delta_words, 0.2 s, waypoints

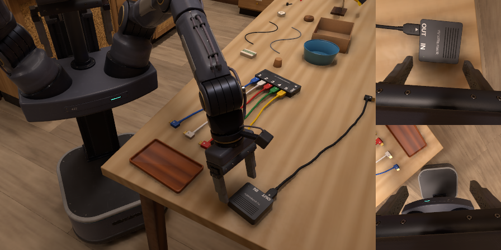R -222 295 594, 0 100 0, -90 0 -43, 110. L 109 575 455, 21 95 -22, -72 0 -70, 89. Camera 616, 0 66 76, 100 1 0

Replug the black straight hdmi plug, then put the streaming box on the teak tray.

R right 0 L right 1 down 15 near 2 tipaway 0
